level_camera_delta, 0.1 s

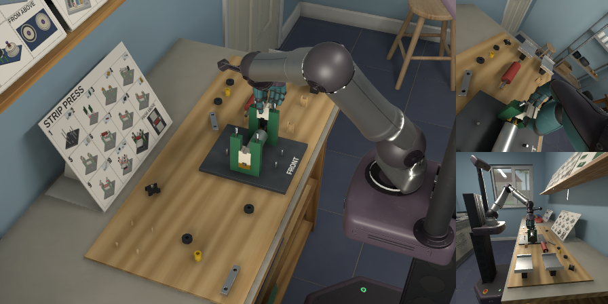R 100 1082 1437, 1 100 1, 41 -2 91, 23, tips 15 27 124, 21 65 126, 4 66 125, -13 59 122, -27 62 110. Base. Camera 1237, 0 66 75, 100 0 0

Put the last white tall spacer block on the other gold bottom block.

R501521500500500500485t500506499i500495498m500498499r500500500l500500500 B500500500
